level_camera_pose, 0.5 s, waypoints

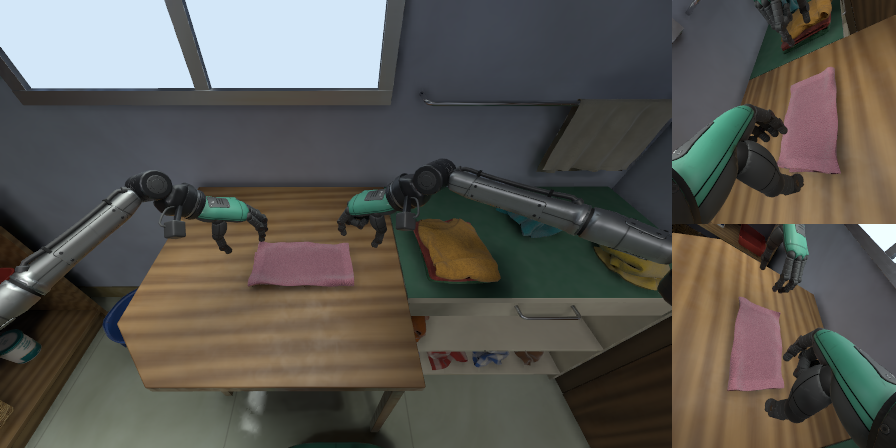R 52 445 409, -6 100 3, -91 -7 41, 39, tips 14 10 124, 15 84 125, 7 43 74, -10 41 66, -22 39 60. L -213 466 411, 4 100 2, -87 4 -49, 63, tips 15 -10 125, 21 -86 126, 4 -91 125, -13 -90 121, -28 -92 108. Base. Head 0 41. Camera 1376, 0 70 71, 100 0 0
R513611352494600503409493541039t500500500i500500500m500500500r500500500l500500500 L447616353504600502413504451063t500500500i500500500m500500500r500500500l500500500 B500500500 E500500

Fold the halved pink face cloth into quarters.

Rm499500500l501500500 L475630359500600500400500491070t500506500i500497499m500502500l501503501
